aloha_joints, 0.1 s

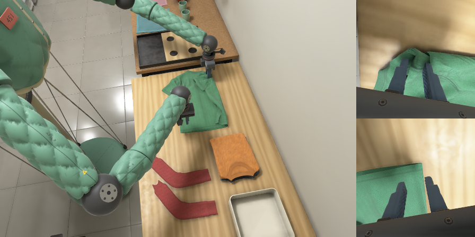R joints 40 39 -71 100 51 -81 -33, 664 -157 79, 0 1 -100, -100 0 0, 32. L joints 51 26 -74 63 63 -70 35, 871 181 28, 0 -8 -100, 0 -100 8, 26. Torso joints 931. Base. Camera 607 -797 1073, 3 56 -83, 99 -15 -6
[0.889, 0.460, -1.288, 1.103, 1.103, -1.214, 0.617, 0.23, 0.700, 0.678, -1.243, 1.737, 0.882, -1.417, -0.571, 0.29, 0.931, 0.000, 0.000, 0.000]

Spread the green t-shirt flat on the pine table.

[0.879, 0.457, -1.283, 1.092, 1.108, -1.197, 0.604, 0.23, 0.700, 0.678, -1.243, 1.737, 0.882, -1.417, -0.571, 0.29, 0.931, 0.000, 0.000, 0.000]
